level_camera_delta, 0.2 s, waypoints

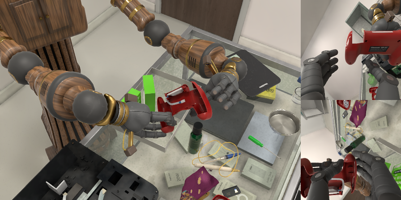R 36 670 458, 73 64 24, -68 70 20, 26, tips 0 -25 144, 23 12 145, 0 19 147, -23 19 146. L 144 591 465, -49 -30 -82, -63 77 10, 70, tips 0 47 145, 23 -41 147, 0 -41 147, -23 -41 147. Camera 868, 0 78 63, 100 0 0

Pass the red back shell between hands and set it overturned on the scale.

R500500500500500500486t500510497i500500500m500492498r500494498 L492495487500501500485t500494500i500512500m500512500r500512500
